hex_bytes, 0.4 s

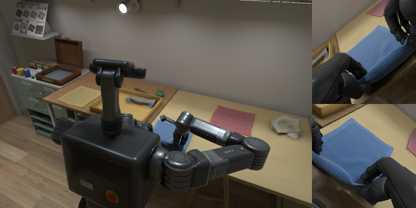R 94 792 846, -22 96 -15, 25 20 95, 4, tips 15 34 125, 21 53 125, 4 52 126, -13 47 122, -27 49 110. L -46 797 895, 16 99 3, -57 11 -81, 4, tips 15 -35 125, 21 -56 126, 4 -53 126, -12 -47 122, -28 -50 109. Base. Camera 1602, 0 54 84, 100 1 0

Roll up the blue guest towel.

7FD7FB7F3800800800FFF8008008008008008008008008008008008008008008007F678B7D95968737A8FFF800800800800800800800800800800800800800800800800800800
